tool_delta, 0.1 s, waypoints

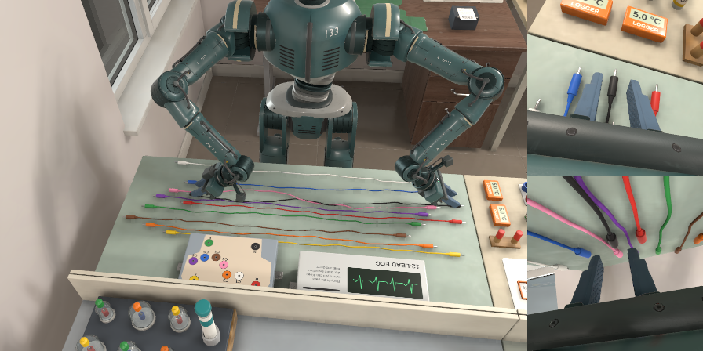R -257 1106 955, -74 64 20, -26 0 -97, 31. L 535 1106 889, 77 64 -4, -5 0 -100, 31. Base. Camera 1145, -3 74 67, 100 4 0

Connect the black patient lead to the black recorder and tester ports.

R503501513500500500487 L496500510500500500487 B500500500
